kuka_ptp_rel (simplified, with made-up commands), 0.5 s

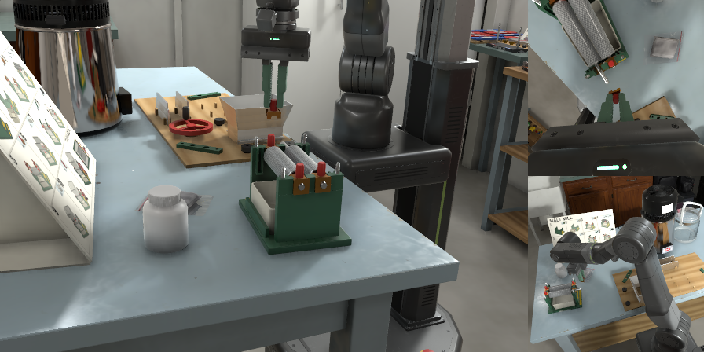R joints -48 28 79 0 73 -13, 434 318 1004, 0 -1 -100, 87 -48 1, 10. Torso joints 398. Base. Camera 823 1241 1256, -35 -86 -36, -93 37 3

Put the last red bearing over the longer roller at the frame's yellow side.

PTP_REL {A1 -4.13, A2 4.90, A3 -3.36, A4 0.43, A5 -1.62, A6 -3.69}
GRIP(0.0)
